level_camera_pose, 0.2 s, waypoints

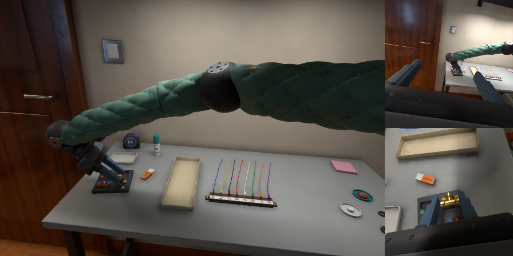R -233 445 612, 70 71 6, 9 -1 -100, 39. L -497 101 86, 15 7 99, 99 6 -16, 110. Camera 495, 1 40 92, 100 -3 0
R442611403570571506509499400039 L376525271515507599599506484110

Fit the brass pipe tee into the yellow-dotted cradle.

R442612403570571506509499400030 L376525272515507599599506484110
